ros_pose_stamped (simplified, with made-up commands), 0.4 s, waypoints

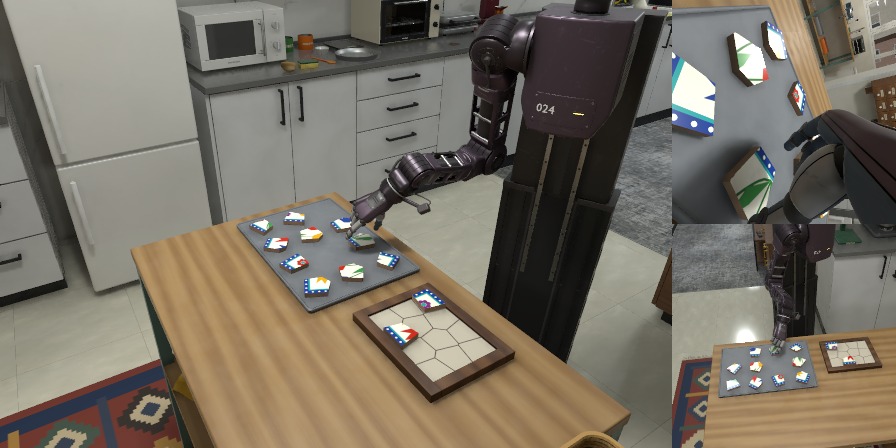R 269 -348 49, -19 -39 -90, 90 -44 1, 47, tips 12 -1 105, 13 80 105, 5 36 62, -8 34 55, -18 33 50. Base. Camera 1174 198 683, -71 -49 -50, -56 83 -2
pose: {position: {x: 0.2690, y: -0.3476, z: 0.0491}, orientation: {x: 0.827, y: 0.516, z: -0.187, w: 0.120}}
gripper: {position: 0.0465}
thumb: {thumb_x: 0.0122, thumb_y: -0.0013, thumb_z: 0.1048}
index: {index_x: 0.0127, index_y: 0.0795, index_z: 0.1052}
middle: {middle_x: 0.0053, middle_y: 0.0362, middle_z: 0.0622}
ring: {ring_x: -0.0081, ring_y: 0.0342, ring_z: 0.0551}
little: {little_x: -0.0178, little_y: 0.0326, little_z: 0.0503}
base: {forward: 0.0000, left: 0.0000, turn_left: 0.000}

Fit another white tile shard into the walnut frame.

pose: {position: {x: 0.2658, y: -0.3514, z: 0.0258}, orientation: {x: 0.823, y: 0.517, z: -0.201, w: 0.123}}
thumb: {thumb_x: 0.0122, thumb_y: -0.0012, thumb_z: 0.1049}
index: {index_x: 0.0127, index_y: 0.0797, index_z: 0.1052}
middle: {middle_x: 0.0053, middle_y: 0.0362, middle_z: 0.0623}
ring: {ring_x: -0.0081, ring_y: 0.0343, ring_z: 0.0544}
little: {little_x: -0.0176, little_y: 0.0326, little_z: 0.0504}
base: {forward: 0.0000, left: 0.0001, turn_left: 0.000}
